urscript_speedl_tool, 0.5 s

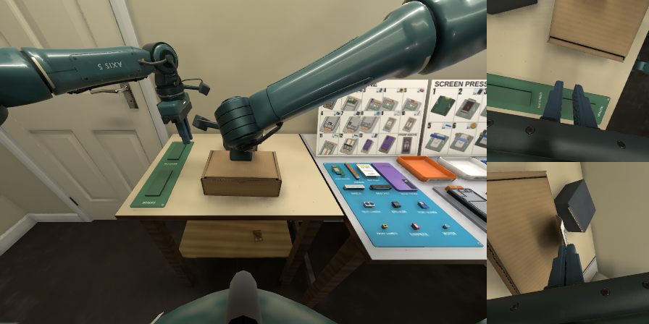R -1 234 392, 3 62 79, 2 -79 62, 0. L -173 250 441, 9 100 0, -1 0 -100, 15. Base. Head 0 38. Camera 401, 0 61 79, 100 0 0

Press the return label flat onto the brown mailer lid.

speedl(in_tool([0.003, -0.039, 0.008, 0.00, 0.00, 0.00]), a=5) # right
rq_move(255) # right
speedl(in_tool([0.076, -0.002, 0.015, 0.02, -0.05, 0.02]), a=5) # left
rq_move(219) # left
set_base([0.000, 0.000, 0.000])
set_head([0.00, 0.00])
